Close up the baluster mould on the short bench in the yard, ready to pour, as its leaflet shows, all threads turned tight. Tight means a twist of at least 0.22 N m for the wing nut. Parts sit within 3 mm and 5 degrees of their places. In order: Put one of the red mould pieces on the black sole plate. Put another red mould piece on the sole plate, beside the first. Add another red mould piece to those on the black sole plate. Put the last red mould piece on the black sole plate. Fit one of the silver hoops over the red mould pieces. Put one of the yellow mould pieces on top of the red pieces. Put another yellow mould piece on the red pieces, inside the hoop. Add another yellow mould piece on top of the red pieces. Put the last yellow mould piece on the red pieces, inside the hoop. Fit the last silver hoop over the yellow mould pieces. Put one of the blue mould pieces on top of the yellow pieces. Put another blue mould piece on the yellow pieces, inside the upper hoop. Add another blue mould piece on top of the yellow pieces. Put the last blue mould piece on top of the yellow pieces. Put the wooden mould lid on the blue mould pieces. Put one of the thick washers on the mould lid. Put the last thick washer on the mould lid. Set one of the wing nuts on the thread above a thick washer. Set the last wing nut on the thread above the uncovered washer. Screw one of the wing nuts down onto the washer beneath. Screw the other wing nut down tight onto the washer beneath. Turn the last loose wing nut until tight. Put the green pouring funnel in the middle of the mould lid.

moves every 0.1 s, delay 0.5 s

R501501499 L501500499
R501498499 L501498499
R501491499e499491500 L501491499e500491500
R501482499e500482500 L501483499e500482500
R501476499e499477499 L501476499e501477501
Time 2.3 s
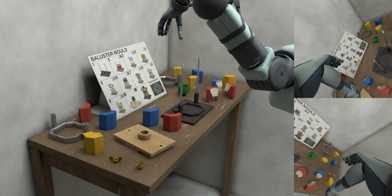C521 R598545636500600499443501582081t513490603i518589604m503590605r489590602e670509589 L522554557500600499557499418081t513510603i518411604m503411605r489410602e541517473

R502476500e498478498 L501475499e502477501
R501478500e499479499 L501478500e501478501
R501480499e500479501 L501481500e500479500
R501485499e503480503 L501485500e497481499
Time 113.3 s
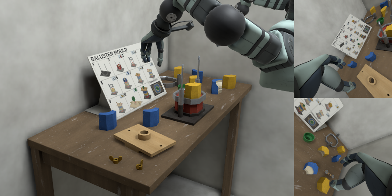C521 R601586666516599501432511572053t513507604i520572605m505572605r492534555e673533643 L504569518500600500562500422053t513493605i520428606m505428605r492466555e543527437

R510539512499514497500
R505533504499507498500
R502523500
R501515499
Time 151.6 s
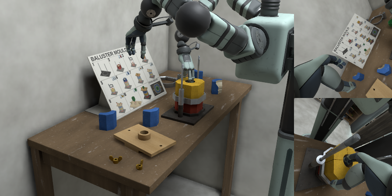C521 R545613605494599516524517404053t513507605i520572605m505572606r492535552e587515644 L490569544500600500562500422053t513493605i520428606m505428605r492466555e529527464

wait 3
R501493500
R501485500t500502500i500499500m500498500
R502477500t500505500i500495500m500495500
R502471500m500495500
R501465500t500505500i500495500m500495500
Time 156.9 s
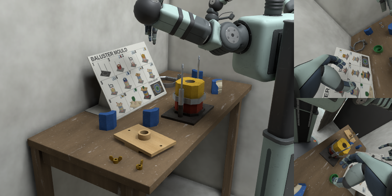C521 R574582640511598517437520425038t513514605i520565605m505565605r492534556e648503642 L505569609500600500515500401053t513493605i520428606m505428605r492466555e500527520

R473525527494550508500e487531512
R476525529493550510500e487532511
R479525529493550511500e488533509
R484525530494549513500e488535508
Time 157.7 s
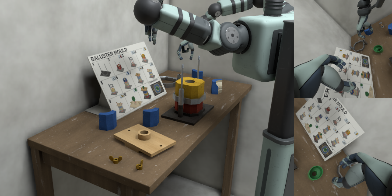C521 R550600658504599488407508537038t513514605i520565605m505565605r492534556e636526653 L505569609500600500515500401053t513493605i520428606m505428605r492466555e500527520

R505519522498534514500e493529500
R507516518499529513500e494524500
R508514515500525512500e495520499
R508511512501521510500e495517498
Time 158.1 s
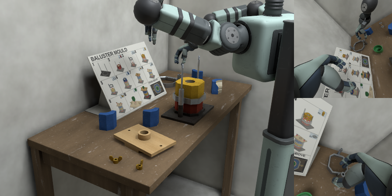C521 R543612673472595487458500591038t513514605i520565605m505565605r492534556e631540656 L505569609500600500515500401053t513493605i520428606m505428605r492466555e500527520

R508509509501516508500e498516498
R507507506501512506500
R505505504501507504500
R502502501501503502500
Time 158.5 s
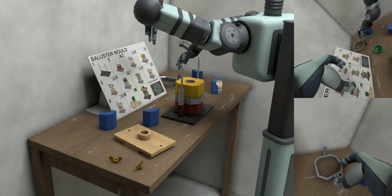C521 R545619682451587503505500600038t513514605i520565605m505565605r492534556e629552656 L505569609500600500515500401053t513493605i520428606m505428605r492466555e500527520

R502501500500501500500
hold
hold
R500502499 Li500499500
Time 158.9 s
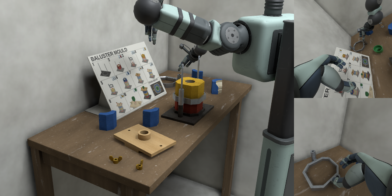C521 R547622686444581516527500596038t513514605i520565605m505565605r492534556e628558655 L505569609500600500515500401053t513493605i520428606m505428605r492466555e500527520

R500510499 Lt500496500i500503500m500504500
R500519499501500500500 Lt500495500i500504500m500505500
R500524500 Lm500505500
R499524500t500502500i500499500m500498500 L502500501t500496500i500504500m500504500
R500522499500501500500t500501500i501500500m500499500 L505500508t500499500i500501500m500501500
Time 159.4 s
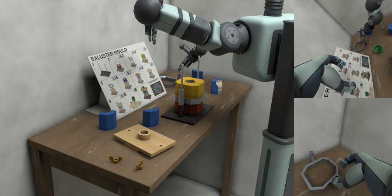C521 R547622687444581517528500596038t513514605i520565605m505565605r492534556e627559655 L505569609500600500515500401053t513493605i520428606m505428605r492466555e500527520

R501517499t500506499i500498500m500497499r500500499 L508500518500500499500t500492499i500504499m500504499r500500499
R502510500t500501500i500499500m500498500r500500499 L512505529500500498500t499498500i500502500m500501500r500500501
Rt500504500i500496500m500495500r500500499 L515512538501500497500t500494499i500504499m500504499r500501500
Rt500506500i500493500m500493500r500500501 L517518546501500495500t500502500i500501500m500499500r500500501
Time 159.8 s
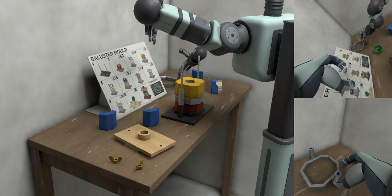C521 R547629687444581517528499596038t513514605i520565605m505565605r492534556e626562654 L505569609500600500515500401045t513489605i520431606m505432605r492466555e500527520

R501500499t500510500i500490500m500490500r500500501 L519522551501499494500t500502500m500499500
R505500497t500510500i500489500m500495500 L521525555502499494500i500499500
R510501494t500503500i500495500m500495500 L522526557502499494500i500499500
R516501491500499500500i500499499m500499499 L522526557502499493500
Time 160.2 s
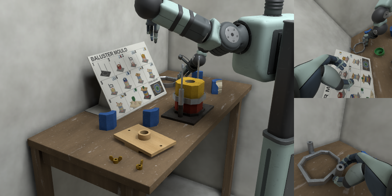C521 R547636687444581518529499596033t513517604i520564605m505562605r492534555e625566652 L508570617502600500515499401037t513484604i520435605m505436605r492466555e501522527

R520501490500498500500t501507497i499495498m500496498r500500498 L522526557502499493500e512516555
R523500489500497500500t501516495i498491498m500492497 L521527556502500494500e514522554
R525500489500497500500t502518493i498490497m500490496r500500497 L521528556502499494500
R527501490500496500500t499494502i500503501m500502502r500500501 L520530555502499493500
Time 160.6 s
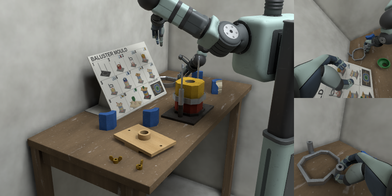C521 R547636686444581518529499596017t513525605i520555606m505554606r492534556e625566653 L515579638509600501516499401038t513485604i520436605m505435605r492466556e503518547

R528501492500495500500t499491504i501503502m500504503 L519533553502499494500
R528501494500494500500t499495502i501501501m500502501e531493509 L517537546502499495500
R527501495500493500500t500497501i501501500m500501500e532491508 L514540538502499496500
R525501496500493500500i500499500m500501500 L508540524502499497500
